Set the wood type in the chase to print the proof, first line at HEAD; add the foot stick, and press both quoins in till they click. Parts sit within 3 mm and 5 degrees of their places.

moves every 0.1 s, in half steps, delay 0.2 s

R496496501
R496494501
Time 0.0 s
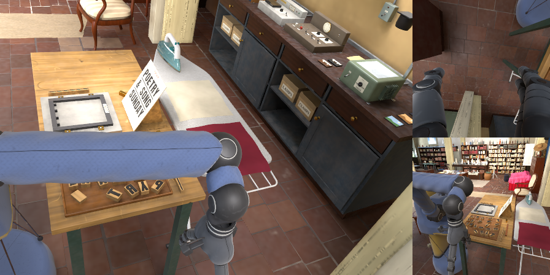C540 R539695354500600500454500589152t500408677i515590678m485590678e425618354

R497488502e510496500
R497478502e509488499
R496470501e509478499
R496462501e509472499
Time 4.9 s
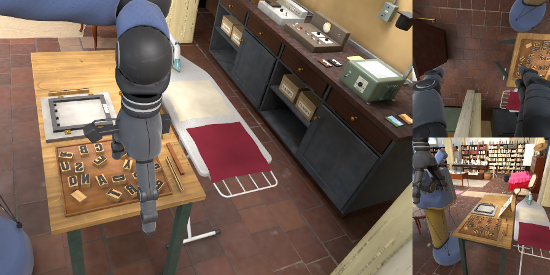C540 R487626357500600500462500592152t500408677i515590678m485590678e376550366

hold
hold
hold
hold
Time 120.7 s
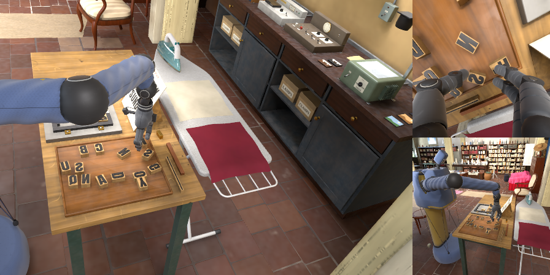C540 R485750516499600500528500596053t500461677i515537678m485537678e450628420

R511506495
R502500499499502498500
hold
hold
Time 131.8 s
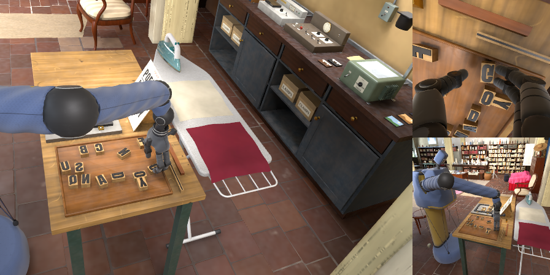C540 R495757498493599508562510422056t500460676i515539678m485539678e448627404

R492496506
R491496509
R491496511
R490498510
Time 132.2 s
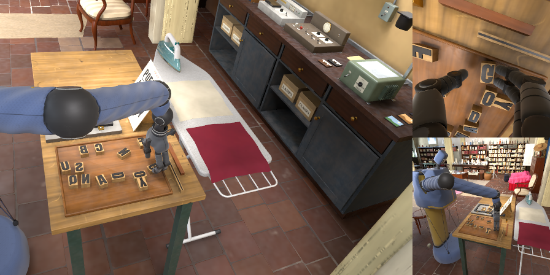C540 R495757499494599508562510422056t500460676i515539678m485539678e448627405

R491498509
R495496506
R495496503
R497490500
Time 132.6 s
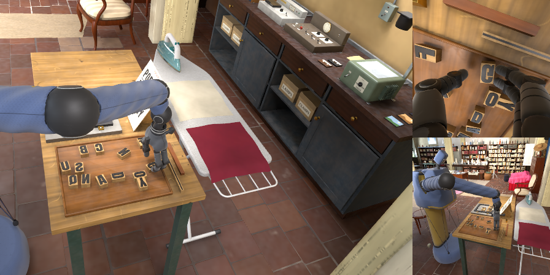C540 R493757500494599508562510422056t500460676i515539678m485539678e448627406

R500484497
R499480496500506500500
R497482495500512500500
R490484490499530498500
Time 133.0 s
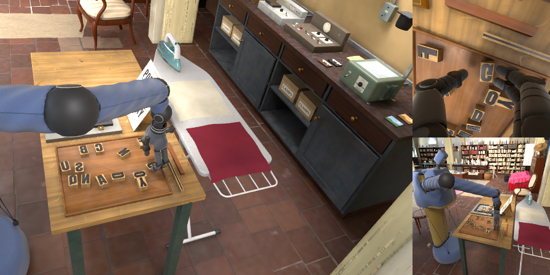C540 R494755500494599508561510421056t500460676i515539678m485539678e448626405

R486486483497550500500e496498476
R481490477497572500500e496502473
R482494474494588499500e498516465
R479498471494594499500e499524467
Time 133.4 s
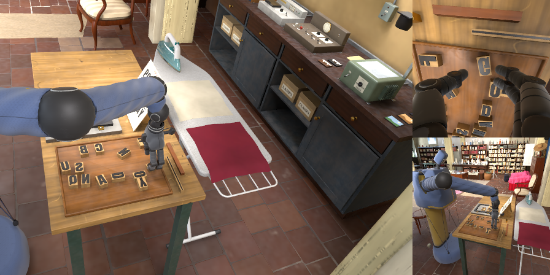C540 R491752495498600508521508403056t500460676i515539678m485539678e446625399

R480498468494596502500e499522471
R478498469494598502500e500522476
R478498469495596503500e500522478
R481496472495590503500e499520481
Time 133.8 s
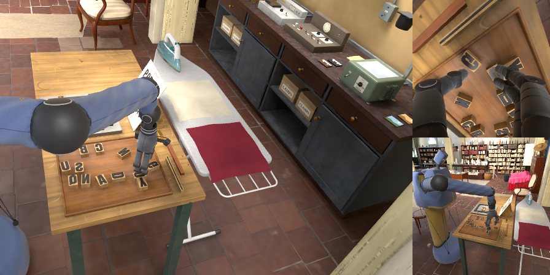C540 R487753488502600504452504413056t500460676i515539678m485539678e446629391

R483496473495582503500e500518486
R486498480498566504500e500516486
R489498488498544504500
R493498493498524501500
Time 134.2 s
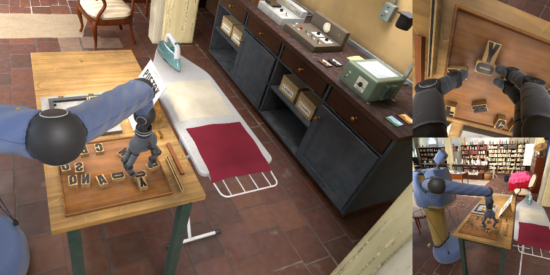C540 R484752483501600501415501448056t500460676i515539678m485539678e445632387

hold
hold
hold
R500506503
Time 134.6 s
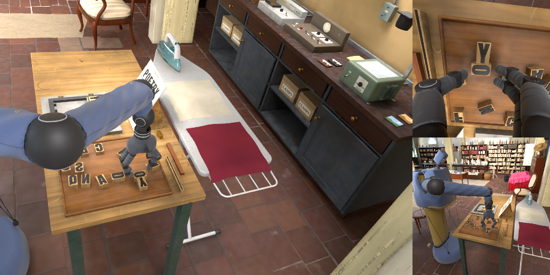C540 R484753482500600500410500457056t500460676i515539678m485539678e445633386

R500516503
R498526501
R498528501
R498524501500502500500
R498514501
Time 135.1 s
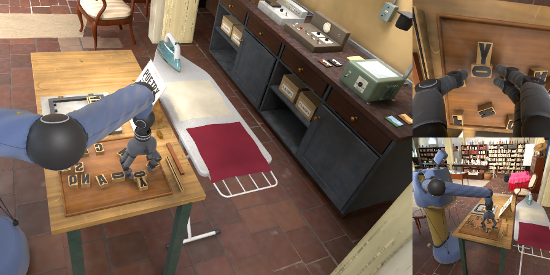C540 R484758483500600500410500457056t500460676i515539678m485539678e446636387

R498504501500500500500
hold
hold
Rt500508500i500492500m500492500
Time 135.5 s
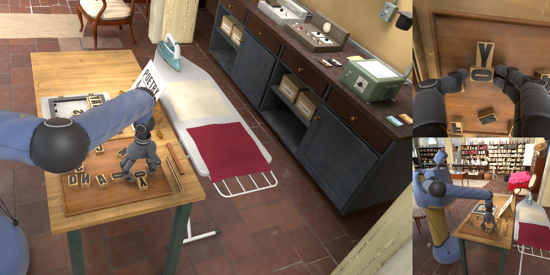C540 R484760483500600500410500457056t500460676i515539678m485539678e446637388

Rt500501500i500499500m500500501
Rt500504500i500497500m500497500
Rt500501500
Rt500505499i500496499m500496499
Rt500508498i500493499m500493499
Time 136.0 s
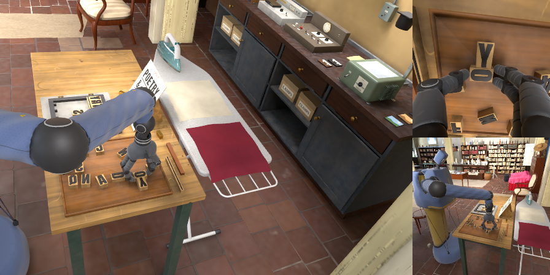C540 R484760483500600500410500457049t500464676i515535678m485535678e446637388

R496492501t500510498i500493499m500493499
R496484501i500493499m500493499
R497472502i500493499m500493499
R495458503i500492499
R490452510e495466506
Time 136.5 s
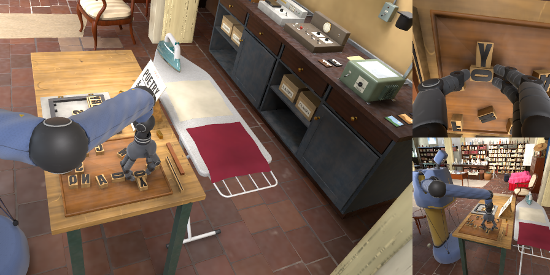C540 R484757483500600500410500457046t500466676i515534678m485534678e446636387

R478456518e495452521
R467466530e497456527
R457478543
R446490552
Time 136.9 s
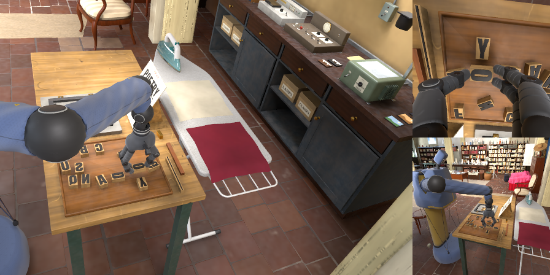C540 R480749487500600500410500457046t500465676i515534678m485534678e445627390

R434496563
R423498576
R413498585500502500500e512496570
R405498591
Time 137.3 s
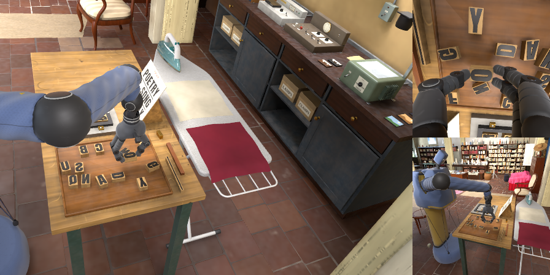C540 R465748502500600500409500458046t500465676i515534678m485534678e447626399

R403496595
R404498594
R404496594e504502597
R403498595500502503500e501500599
